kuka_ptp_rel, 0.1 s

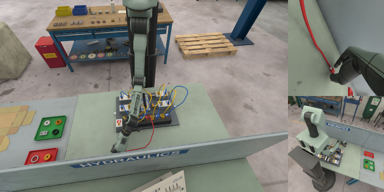R joints 4 13 77 -34 -48 -5, 684 -155 25, 4 -60 -80, 100 2 4, 12, tips 20 34 149, 20 79 150, 8 52 90, -13 49 79. Torso joints 744. Base. Camera 973 75 1033, -62 -4 -79, -5 100 -1

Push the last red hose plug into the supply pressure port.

PTP_REL {A1 0.04, A2 0.09, A3 -0.55, A4 -0.20, A5 0.39, A6 0.30}
GRIP(0.0)
